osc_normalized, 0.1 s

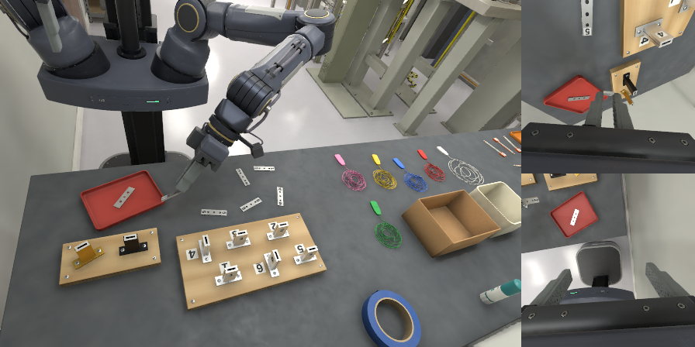R 427 -126 318, 0 0 -100, 0 -100 0, 110. L 557 120 104, 31 -57 -76, 89 -10 44, 14. Camera 930 92 575, -60 31 -73, 24 95 20

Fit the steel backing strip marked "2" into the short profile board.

[0.000, -0.002, 0.000, 0.000, 0.000, 0.000, -1.00, 0.034, -0.033, 0.018, 0.051, -0.004, -0.098, 0.99]
